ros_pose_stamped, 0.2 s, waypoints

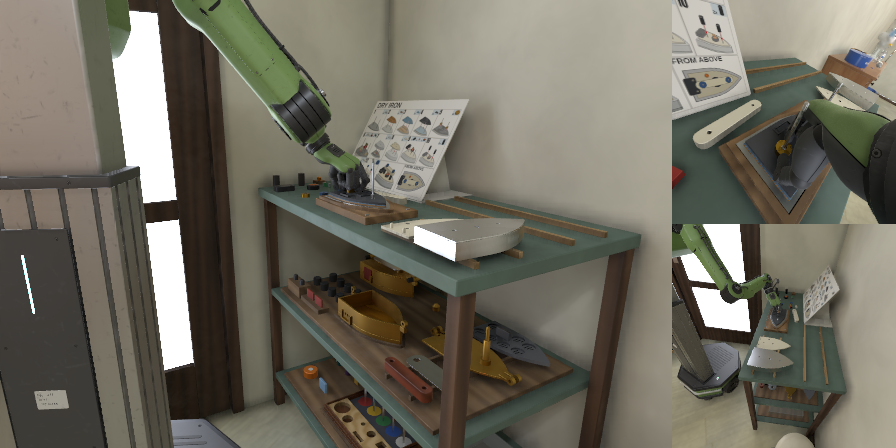R 336 -502 835, 22 -20 -96, -61 -79 2, 9, tips 16 29 107, 18 63 107, 7 43 66, -10 41 59. Base. Camera -768 -402 1050, 96 -5 -26, -6 -100 -1
pose: {position: {x: 0.3364, y: -0.5021, z: 0.8353}, orientation: {x: 0.937, y: -0.317, z: 0.137, w: 0.059}}
gripper: {position: 0.0092}
thumb: {thumb_x: 0.0157, thumb_y: 0.0289, thumb_z: 0.1066}
index: {index_x: 0.0182, index_y: 0.0630, index_z: 0.1067}
middle: {middle_x: 0.0067, middle_y: 0.0433, middle_z: 0.0662}
ring: {ring_x: -0.0105, ring_y: 0.0412, ring_z: 0.0587}
base: {forward: 0.0000, left: 0.0000, turn_left: 0.000}

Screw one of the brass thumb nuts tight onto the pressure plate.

pose: {position: {x: 0.3374, y: -0.5053, z: 0.8351}, orientation: {x: 0.896, y: -0.418, z: 0.129, w: 0.072}}
gripper: {position: 0.0089}
thumb: {thumb_x: 0.0161, thumb_y: 0.0279, thumb_z: 0.1066}
middle: {middle_x: 0.0067, middle_y: 0.0432, middle_z: 0.0671}
ring: {ring_x: -0.0105, ring_y: 0.0401, ring_z: 0.0603}
base: {forward: 0.0001, left: 0.0000, turn_left: 0.000}
